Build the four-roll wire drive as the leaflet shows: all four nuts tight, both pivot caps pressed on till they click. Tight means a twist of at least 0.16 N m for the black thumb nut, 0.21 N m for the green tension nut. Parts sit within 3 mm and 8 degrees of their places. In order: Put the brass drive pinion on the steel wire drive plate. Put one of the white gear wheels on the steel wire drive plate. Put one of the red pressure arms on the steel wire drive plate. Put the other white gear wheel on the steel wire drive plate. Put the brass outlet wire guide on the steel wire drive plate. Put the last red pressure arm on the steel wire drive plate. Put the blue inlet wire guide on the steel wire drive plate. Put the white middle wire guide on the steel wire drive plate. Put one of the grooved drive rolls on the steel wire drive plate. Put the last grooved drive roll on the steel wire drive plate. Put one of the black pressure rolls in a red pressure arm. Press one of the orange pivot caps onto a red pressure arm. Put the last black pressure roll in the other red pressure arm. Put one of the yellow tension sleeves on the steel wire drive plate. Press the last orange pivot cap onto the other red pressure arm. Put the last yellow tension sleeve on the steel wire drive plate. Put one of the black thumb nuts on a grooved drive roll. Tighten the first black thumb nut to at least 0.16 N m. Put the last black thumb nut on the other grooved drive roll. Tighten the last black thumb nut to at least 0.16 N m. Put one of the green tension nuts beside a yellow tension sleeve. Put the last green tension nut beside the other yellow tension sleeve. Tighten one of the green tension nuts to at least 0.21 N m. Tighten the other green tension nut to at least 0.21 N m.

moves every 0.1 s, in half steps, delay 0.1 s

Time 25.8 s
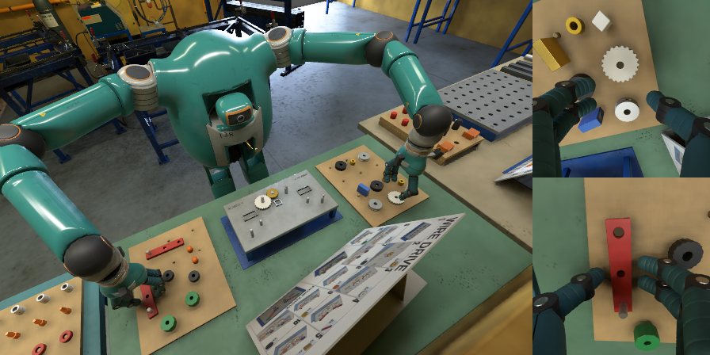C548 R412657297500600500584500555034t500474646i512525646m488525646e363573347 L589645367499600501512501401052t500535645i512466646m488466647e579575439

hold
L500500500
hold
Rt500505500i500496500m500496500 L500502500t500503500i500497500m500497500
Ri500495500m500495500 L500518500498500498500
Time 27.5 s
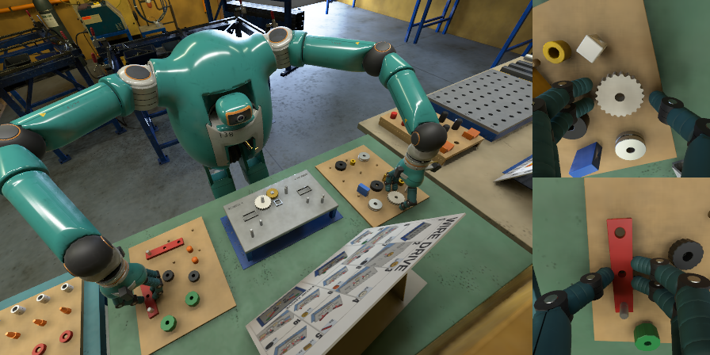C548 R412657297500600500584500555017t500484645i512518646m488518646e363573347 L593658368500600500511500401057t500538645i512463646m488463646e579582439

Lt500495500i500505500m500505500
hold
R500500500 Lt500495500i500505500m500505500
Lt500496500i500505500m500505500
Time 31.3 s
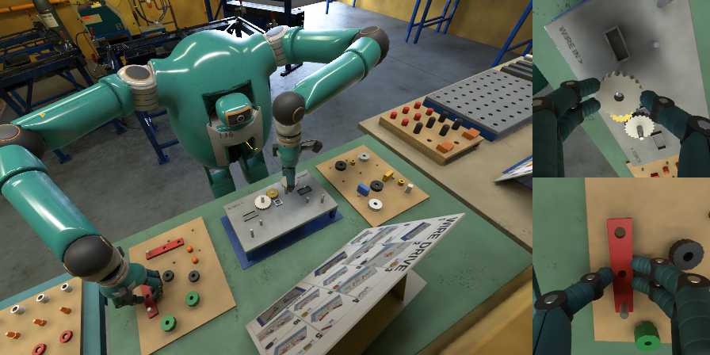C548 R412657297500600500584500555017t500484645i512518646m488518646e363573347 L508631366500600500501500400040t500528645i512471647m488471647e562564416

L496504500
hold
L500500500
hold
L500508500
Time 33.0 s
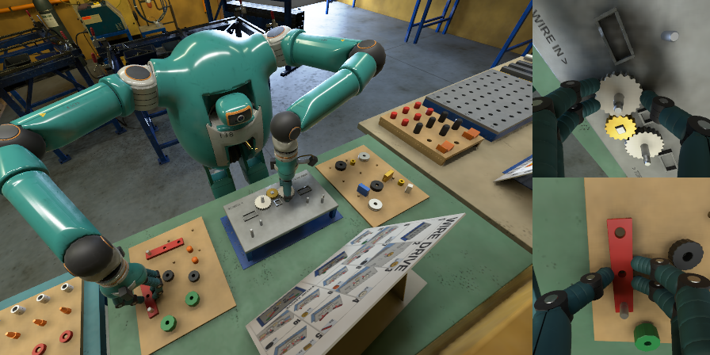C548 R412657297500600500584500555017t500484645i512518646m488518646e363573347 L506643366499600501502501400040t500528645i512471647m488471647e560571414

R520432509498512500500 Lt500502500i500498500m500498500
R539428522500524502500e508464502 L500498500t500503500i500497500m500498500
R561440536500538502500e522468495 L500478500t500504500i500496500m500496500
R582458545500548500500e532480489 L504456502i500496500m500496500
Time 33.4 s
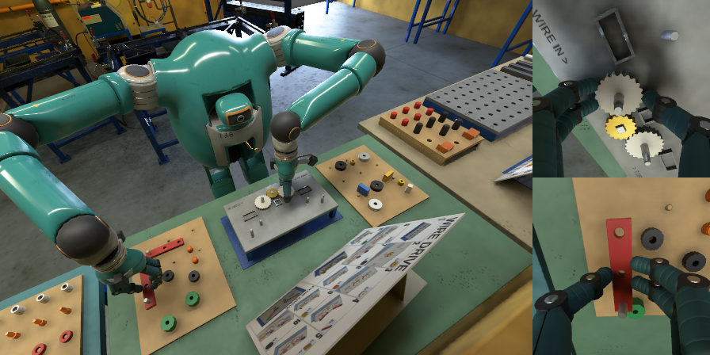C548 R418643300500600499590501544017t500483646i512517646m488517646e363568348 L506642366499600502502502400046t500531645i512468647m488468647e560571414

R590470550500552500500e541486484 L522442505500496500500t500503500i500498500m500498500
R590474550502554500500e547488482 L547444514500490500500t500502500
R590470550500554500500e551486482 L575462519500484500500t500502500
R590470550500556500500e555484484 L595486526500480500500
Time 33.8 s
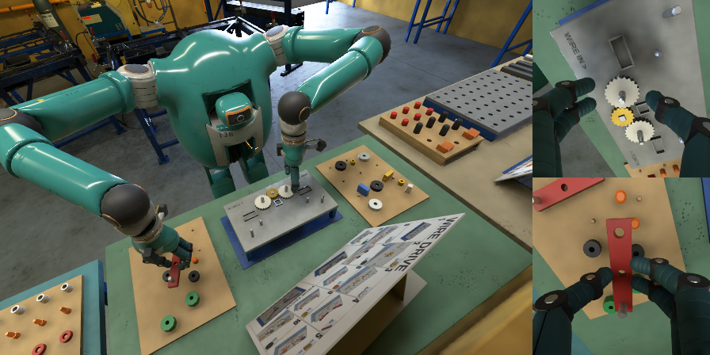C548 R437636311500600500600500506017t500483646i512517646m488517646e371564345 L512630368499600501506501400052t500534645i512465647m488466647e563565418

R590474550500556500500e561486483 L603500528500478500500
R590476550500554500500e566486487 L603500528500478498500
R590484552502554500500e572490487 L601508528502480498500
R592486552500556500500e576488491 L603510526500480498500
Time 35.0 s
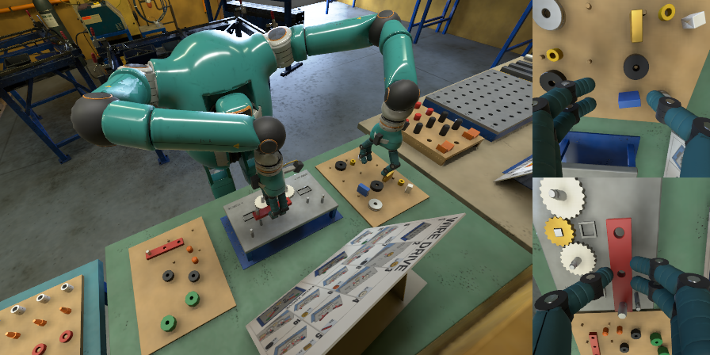C548 R497629344499600501540501408017t500483646i512517646m488517646e422558343 L578639385499600500552500415053t500535645i512466647m488466647e584567457

R590500552500554500500 L573520521500484498500
R586500547498550500500 L549514512500490498500
R563506535498538498500t500514494i500491497 L524506507500494498500
R537512523500524498500
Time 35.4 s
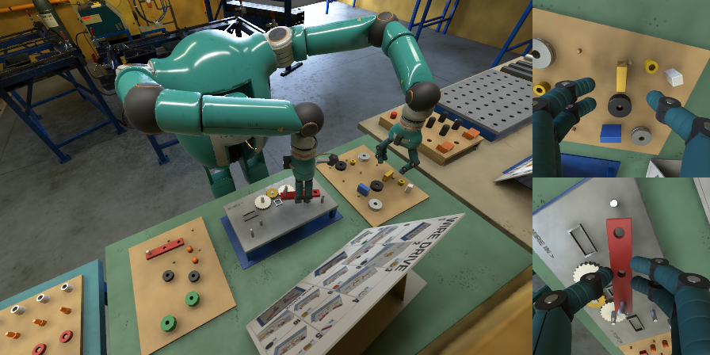C548 R516630355499600501503501400017t500483646i512517646m488517646e441559351 L592643389500600500561500421053t500535645i512466647m488466647e585569461

R516510509 L500498500
hold
R500502500500500500500t500505498i500495499m500496499
Rt500494505i500504503m500504504
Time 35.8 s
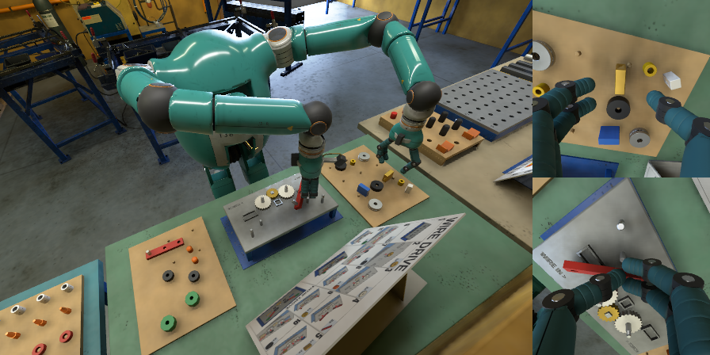C548 R519631357500600501496501400000t500496640i512509643m488508643e446561354 L593643390500600500561500421053t500535645i512465647m488466647e585569462

Rt500495505i500502503m500503504
Rt500497504i500500503m500501503
Rt500502501i500497501m500496500
Rt500493500i500504500m500504500
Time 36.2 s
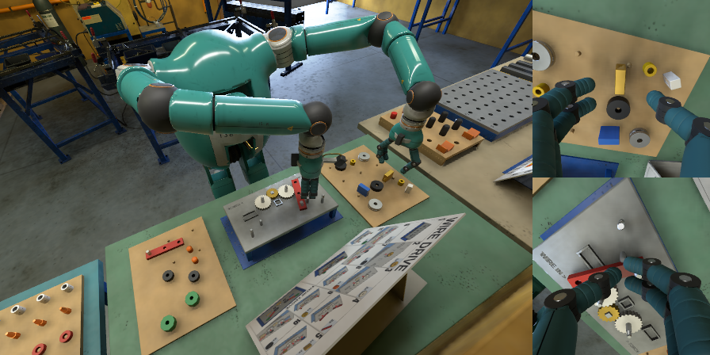C548 R519631357500600501496501400001t500492645i512510647m488510647e446561354 L593643390500600500561500421053t500535645i512466647m488466647e585569462

Rt500490500i500507500m500506500
hold
hold
R498500498i500501500m500502500
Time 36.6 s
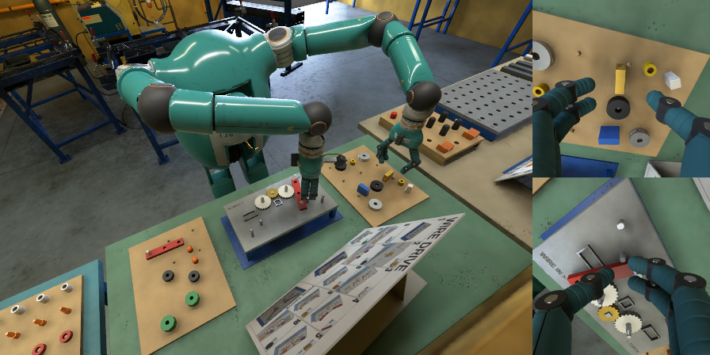C548 R519631357500600501496501400015t500484645i512515647m488515647e446561354 L593643390500600500561500421053t500535645i512465647m488466647e585569462

R490502488498500500500
R481506481498500498500
R481514481
R487522486
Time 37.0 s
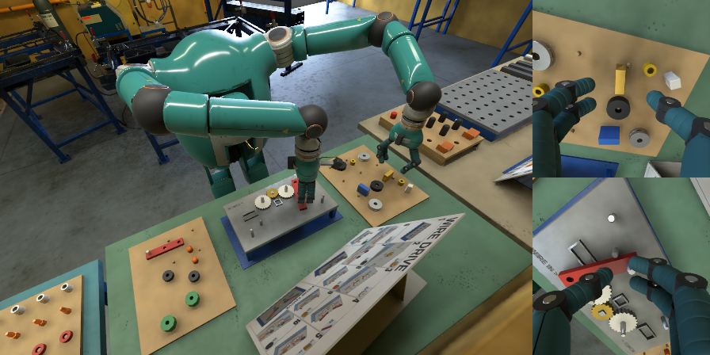C548 R516632354501600500496500400016t500483645i512516647m488516647e444561352 L593643390500600500561500421053t500535645i512465647m488466647e585569462

R496524494e498506496
R500520498
R500510500 L500500500
hold
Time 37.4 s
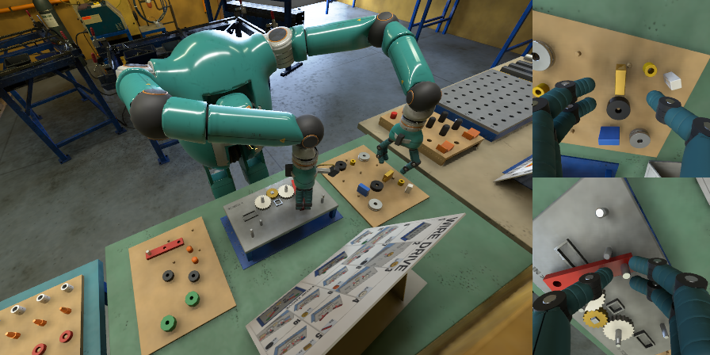C548 R516637353500600501496501400016t500483645i512516647m488516647e442562351 L593643390500600500561500421053t500535645i512465647m488466647e585569462

R500500500
hold
Rt500504500i500495500m500496500
Rt500505500m500495500
Ri500495500m500495500
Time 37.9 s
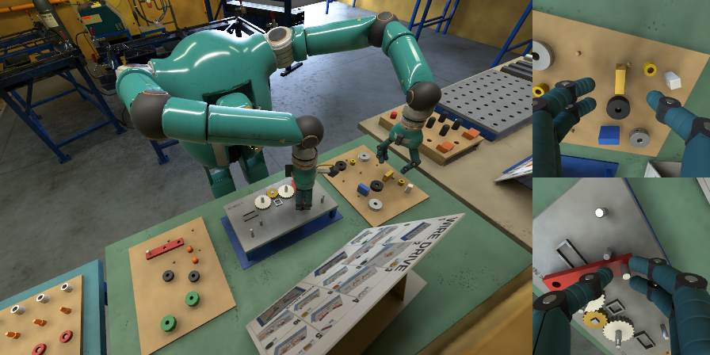C548 R516637353501600500496500400015t500483645i512515647m488515647e442563351 L593643390500600500561500421053t500535645i512465647m488466647e585569462

Rt500501500i500498500m500499500
Rt500505498i500495498m500496498
Rt500502499i500498499m500498499
Rt500506498i500495498m500495498
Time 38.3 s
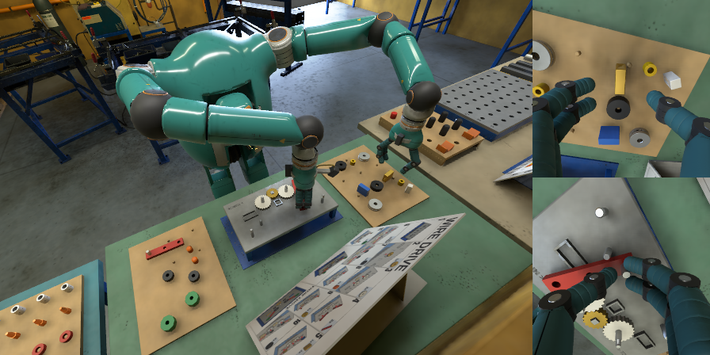C548 R516637353501600500496500400006t500488645i512510646m488511646e443563351 L592643390500600500561500421053t500535645i512465647m488466647e585569462

Rt500509496i500493497m500492497
Rt500509496i500492497m500492497
Rt500507497
R498502500500498500500t500501500i500499500m500499500
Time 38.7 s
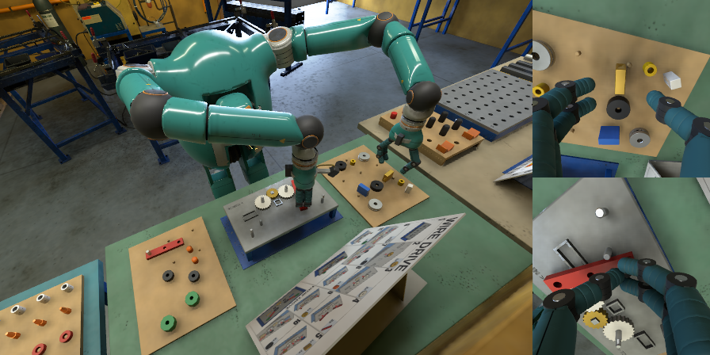C548 R516637353501600500496500400000t500495642i512504644m488505644e443563351 L592643390500600500561500421053t500535645i512465647m488466647e585569462

R496502496500490500500t500494504i500506503m500505503
R492502490500480500500
R490502488500474500500i500506502
R490502490500474500500i500504502m500504502
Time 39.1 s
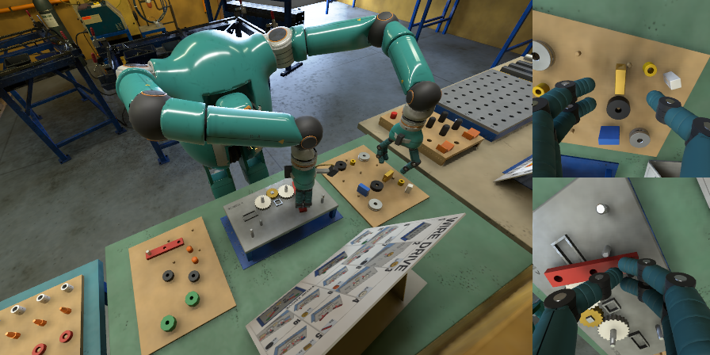C548 R515637352501600500503500400000t500492645i512506646m488507645e442563350 L593643390500600500561500421053t500535645i512466647m488466647e585569462

R490502490500474500500t500499500i500503501m500503501
R490502488500472500500m500503501
R487502486500466500500
R485502485500460500500i500501500
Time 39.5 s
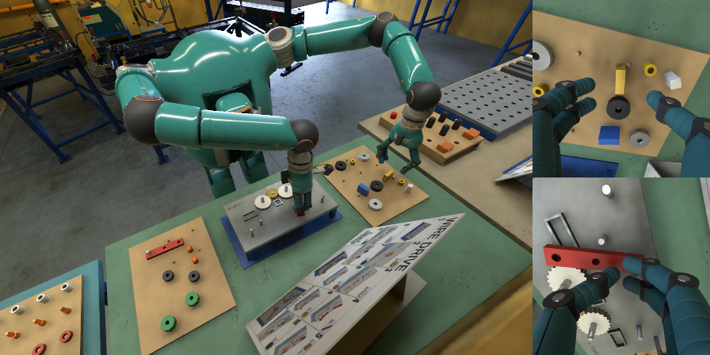C548 R512637350501600500524500403003t500490646i512510647m488509647e439564349 L592643390500600500561500421053t500535645i512465647m488466647e585569462

R485502483500458500500e488500494
R485502483500456500500
R485500483500456500500i500499500
R485502483502456500500
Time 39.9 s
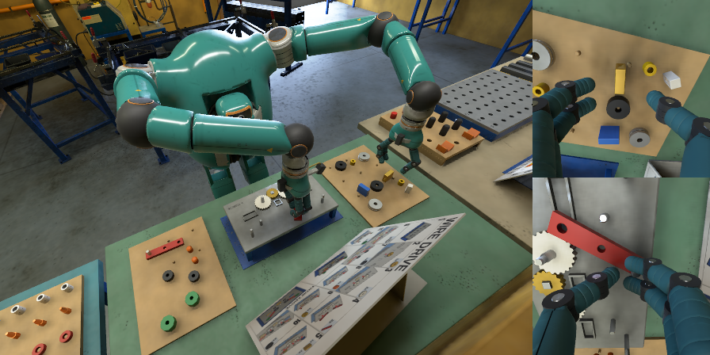C548 R509637346501600500552500415004t500490645i512512647m488509647e436564347 L593643390500600500561500421053t500535645i512465647m488466647e585569462

R485502481500458500500i500498499
R485502481500458500500i500497499m500502500
R485500485500458500500
R485500485500460500500
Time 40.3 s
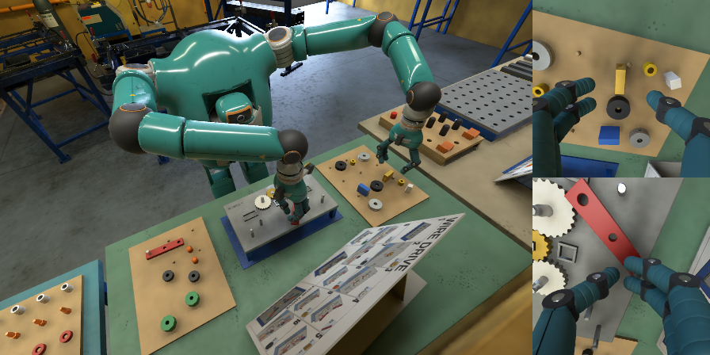C548 R506638342500600500577500436004t500490645i512511647m488510647e432566345 L592643390500600500561500421053t500535645i512465647m488466647e585569462

R487500485500464500500e490498496
R489502486500470502500m500499500e494498496
R496500492500484500500e498500498
R498500498500494500500i500501500
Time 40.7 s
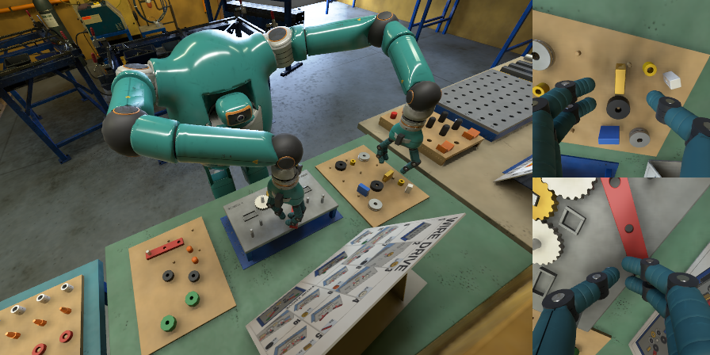C548 R503638339500600500591500459003t500490645i512509646m488511647e430566344 L592643390500600500561500421053t500535645i512465647m488466647e585569462

R500496500m500499500
hold
hold
hold
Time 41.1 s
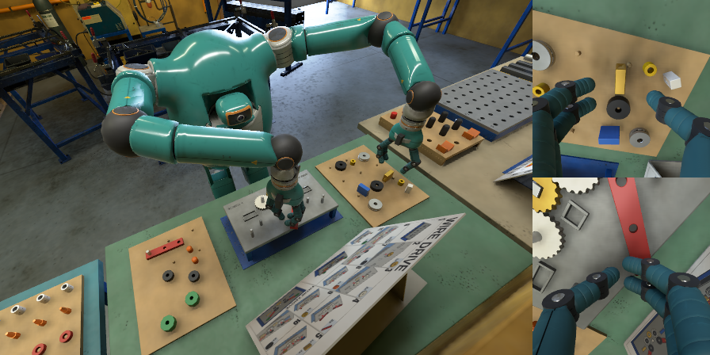C548 R503638339500600500592500462003t500490645i512509646m488510647e430567344 L592643390500600500561500421053t500535645i512465647m488466647e585569462

R500480500t500491500i500508500m500508500
R504462504500498500500t500486500i500513500m500513500
R519460521500484500500
R534470539500470500500
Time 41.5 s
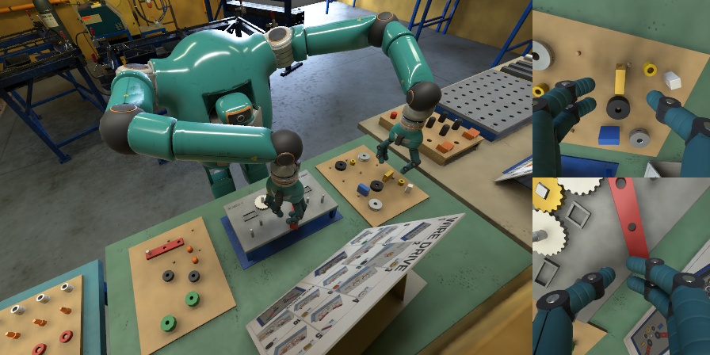C548 R503634339500600500592500462016t500482646i512516646m488516647e430565344 L592643390500600500561500421053t500535645i512465647m488466647e585569462

R536484543500468500500
R527496533500474500500
R513504517500486500500i500501500
R504502506
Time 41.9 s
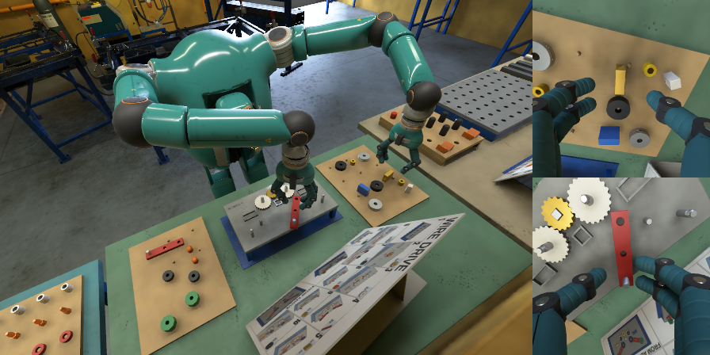C548 R510630347500600500598500482030t500476646i512522646m488523647e436564347 L593643390500600500561500421053t500535645i512465647m488466647e585569462

hold
R500500500
R500502500
R500518500500498500500
R500536500
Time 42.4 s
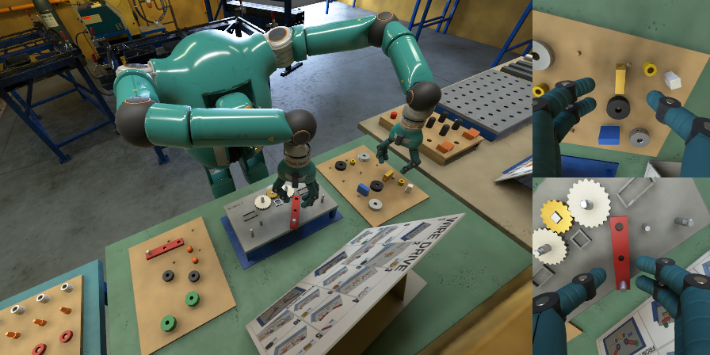C548 R510630348500600500599500484030t500476646i512523646m488523647e436564347 L592643390500600500561500421053t500535645i512465647m488466647e585569462

R500546500e504518498
R500544500
R498534500
R500522500
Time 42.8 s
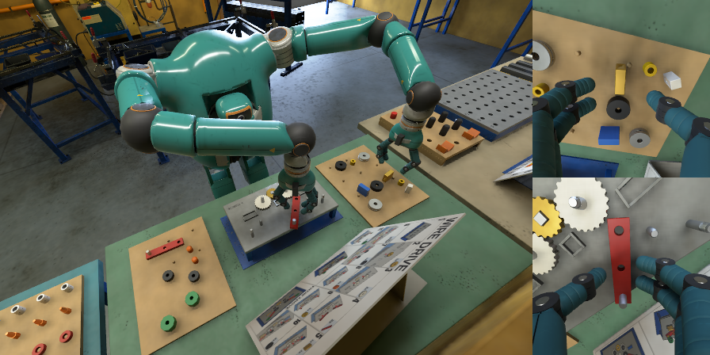C548 R510638348500600500599500485030t500476646i512523646m488523647e437568347 L592643390500600500561500421053t500535645i512465647m488466647e585569462

R500510500
hold
hold
Rt500505500i500495500m500495500
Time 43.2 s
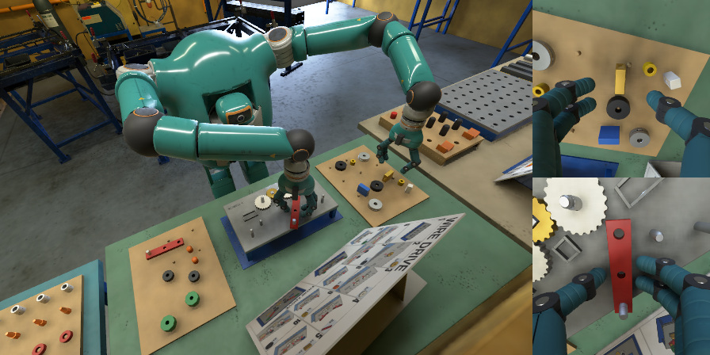C548 R510642348500600500599500485030t500476646i512523646m488523647e437570347 L593643390500600500561500421053t500535645i512465647m488466647e585569462

hold
Rt500505500m500495500
Rt500505500i500495500m500495500
Rt500505500i500495500m500495500
Rt500501500i500499500m500499500
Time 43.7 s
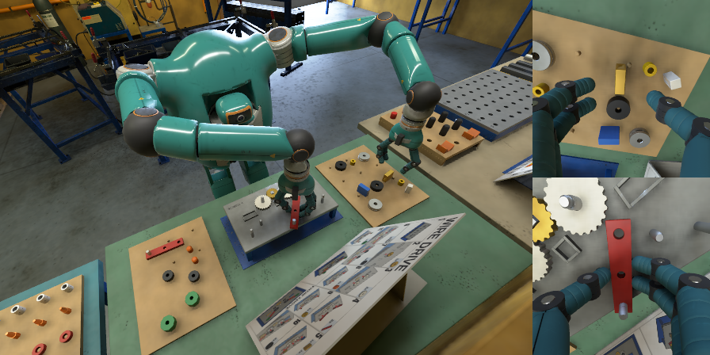C548 R510642348500600500599500485020t500481646i512518647m488518647e437569347 L593643390500600500561500421053t500535645i512465647m488466647e585569462

Rt500506497i500497498m500496498
Rt500511495i500493497m500492497
Rt500513494i500490496m500489496
Rt500512495
hold
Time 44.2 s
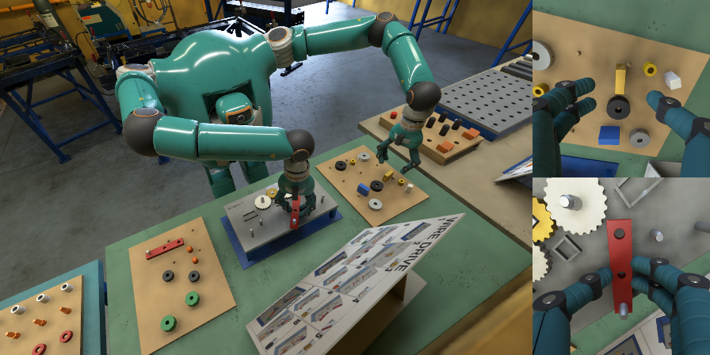C548 R510642348500600500599500485017t500483645i512517646m488517647e437570347 L592643390500600500561500421053t500535645i512466647m488466647e585569462

hold
R500480500
R500460500500502500500
R506444504500520500500
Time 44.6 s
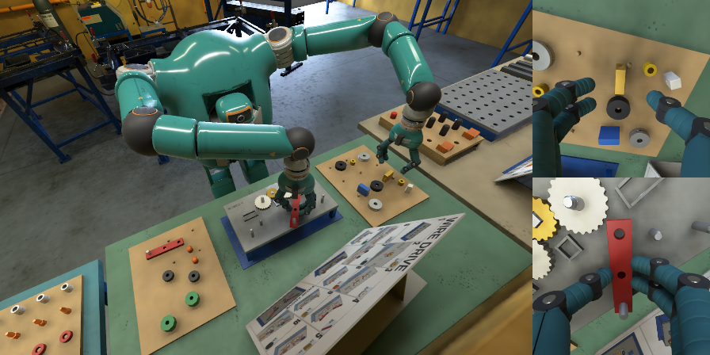C548 R510639348500600500599500484017t500483645i512517646m488517647e437569347 L593643390500600500561500421053t500535645i512465647m488466647e585569462

R510444508500542500500
R514464511500562500500e515470513
R517488515500574500500
R519498515500578500500
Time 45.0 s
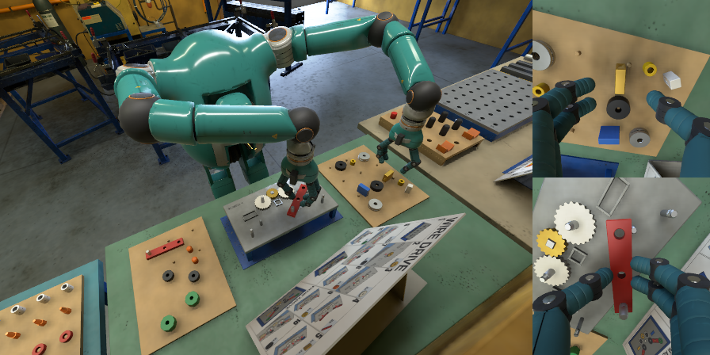C548 R513630350500600500587500451017t500483645i512517646m488517647e438563348 L592643390500600500561500421053t500535645i512465647m488466647e585569462

R519500517500580500500
R519500515498582500500e523488517
R519500515498580500500e523486517
R517500517500578500500e521490515
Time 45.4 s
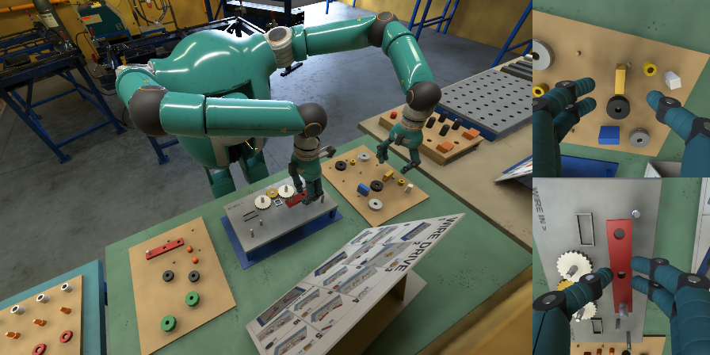C548 R517630353500600499544499410017t500483645i512517646m488517647e442561351 L592643390500600500561500421053t500535645i512465647m488466647e585569462

R515502515500572500500e519494513
R512504510498554500500
R508512506498532500500
R504512504500514500500
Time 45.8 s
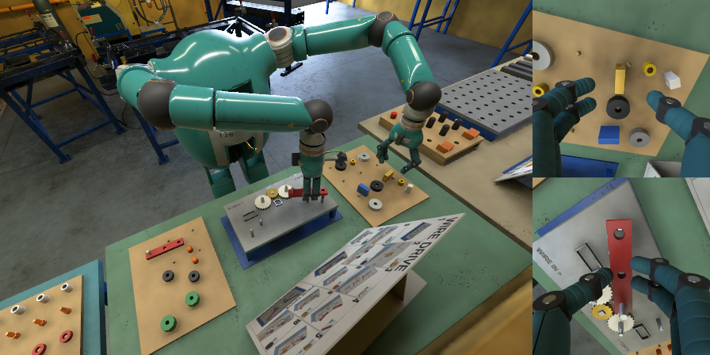C548 R520631356500600499500499400017t500483645i512517646m488517647e446559354 L593643390500600500561500421053t500535645i512465647m488466647e585569462

hold
hold
hold
R500504500
R500508500
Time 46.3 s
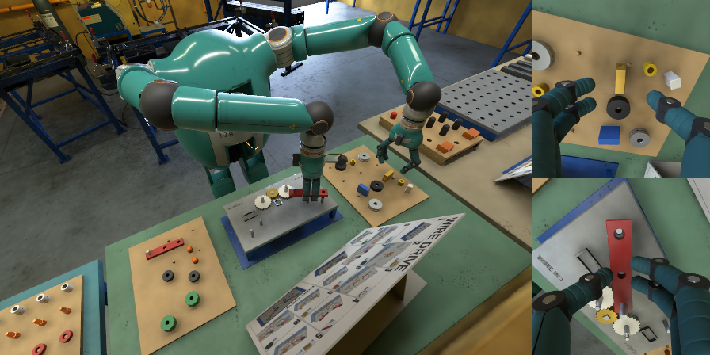C548 R520632356500600499496499400017t500483645i512517646m488517647e447560355 L592643390500600500561500421053t500535645i512465647m488466647e585569462

R500510500500502500500
R500508500
R498506500500500500500
hold
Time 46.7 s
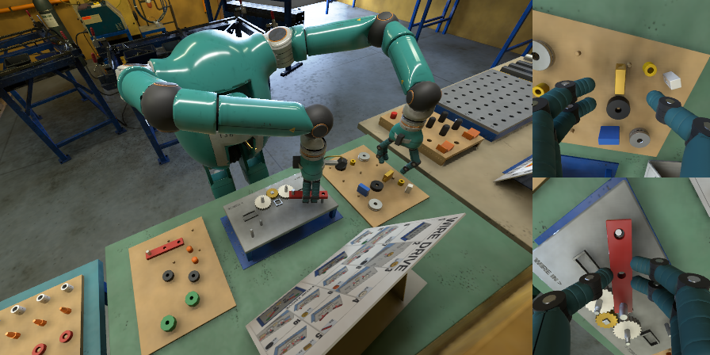C548 R520634356500600499496499400017t500483645i512517646m488517647e447561355 L592643390500600500561500421053t500535645i512465647m488466647e585569462

R500500500
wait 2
R500506500
R502512500
R502516500500500502500
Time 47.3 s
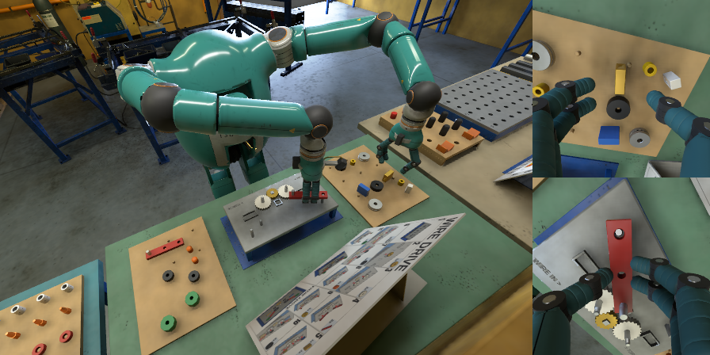C548 R520634356500600499496499400017t500483645i512517646m488517647e447561354 L593643390500600500561500421053t500535645i512465647m488466647e585569462

R502512500
R500508502
hold
hold
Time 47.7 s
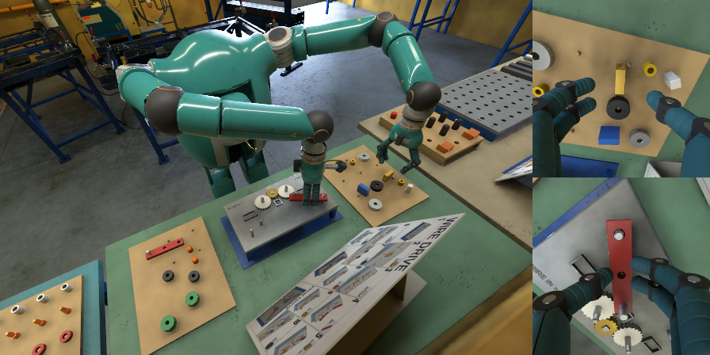C548 R520637356499600499496499400017t500483645i512517646m488517647e448563355 L593643390500600500561500421053t500535645i512465647m488466647e585569462

hold
R500508500
R500518500
R498524500
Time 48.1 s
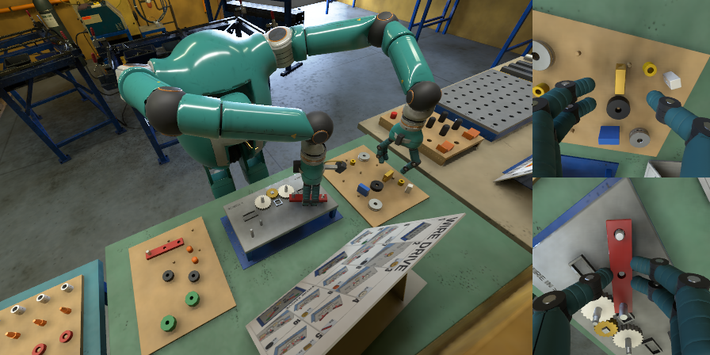C548 R520638356499600499496499400017t500483645i512517646m488517647e448563355 L592643390500600500561500421053t500535645i512465647m488466647e585569462

R500520500500500498500
R500512500
hold
hold
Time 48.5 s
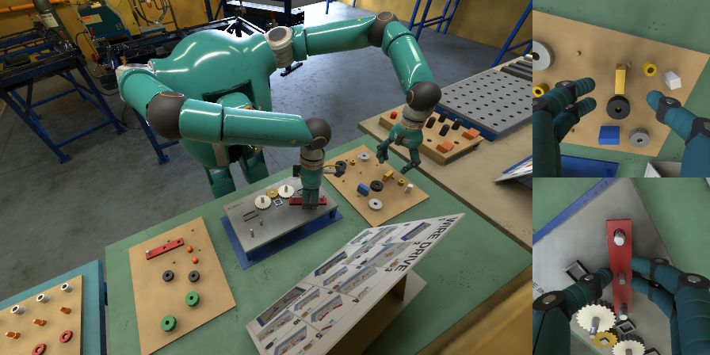C548 R520642356500600499496499400017t500483645i512517646m488517646e448566354 L592643390500600500561500421053t500535645i512465647m488466647e585569462

hold
Rt500506498i500495498m500494498 L500518500t500492500i500509500m500509500
R500500500t500501500i500499500m500500501 L498534502t500488500i500513500m500513500
Rt500499500i500502500m500502500 L498544502t500488500
R500496500t500497500i500503500m500503500 L500542500t500496499i500504499m500504499
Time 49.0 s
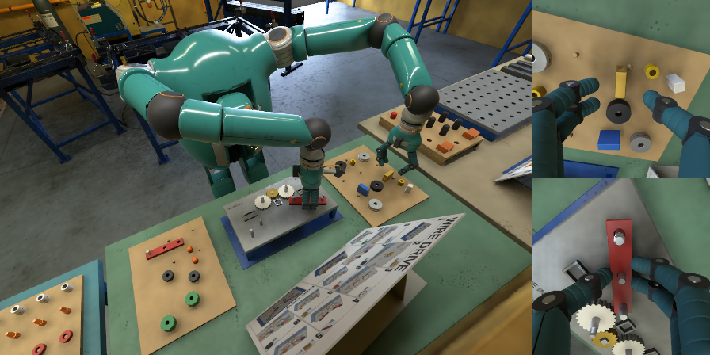C548 R520642356500600499496499400018t500483645i512517646m488517646e448566354 L592646390500600500561500421045t500531646i512470647m488470647e585570461

R500478500t500496500i500504500m500504500 L500534500t500497500i500503500m500503500e500506494
R496454498 L500520500t500496499i500504499m500504499
R476440493500498500500e474456493 L500508500498500500500t500492498i500507498m500507498
R451442488500494500500t500499500m500501500 Lt500500501i500501500m500501500
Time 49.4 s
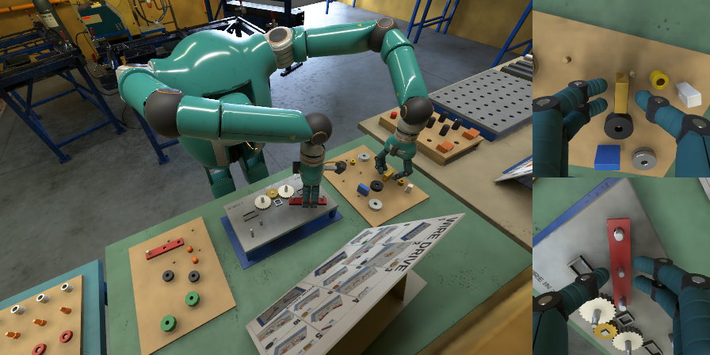C548 R520637356500600499496499400026t500478645i512521646m488521647e447563354 L592654390500600500561500421026t500522645i512479647m488479647e585572460

R425462479500490500500t500499500 Lt500502501i500498501m500498501
R405488474502488502500t500499500 Lm500497501
R397500472502488502500e402484462
R397500472502488500500e401484470 Lt500501500
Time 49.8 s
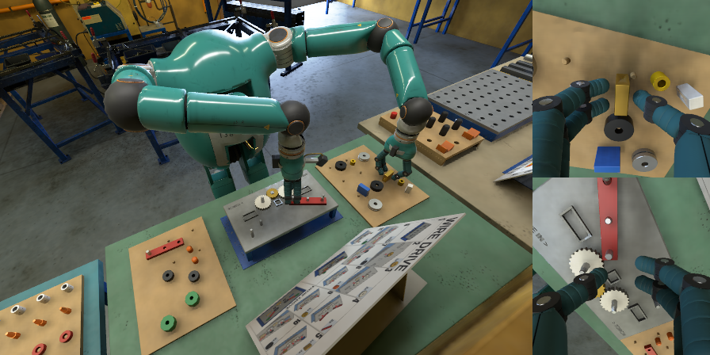C548 R505629352500600499502499400028t500477645i512522646m488522647e432555348 L592654390500600499561500421024t500521645i512480647m488480647e585573460

R397500474502488500500e399488476 L500498500
R395500474500488502500e399492484
R395502472500488502500e400496490
R397500472500488500500e398496498
